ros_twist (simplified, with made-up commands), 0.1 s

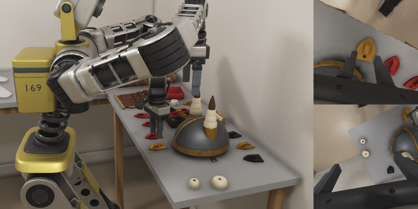R 379 -139 334, 0 0 -100, 0 100 0, 110. L 316 96 68, 0 0 -100, -39 92 0, 36. Base. Camera 146 -1084 651, 13 92 -37, 99 -13 2

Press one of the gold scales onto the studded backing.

right_twist: {linear: {x: 0.000, y: 0.000, z: 0.000}, angular: {x: 0.00, y: 0.00, z: 0.00}}
right_gripper: {position: 0.110}
left_twist: {linear: {x: 0.007, y: 0.025, z: -0.106}, angular: {x: 0.00, y: 0.00, z: -0.13}}
left_gripper: {position: 0.036}
cmd_vel: {linear: {x: 0.000, y: 0.000}, angular: {z: 0.00}}
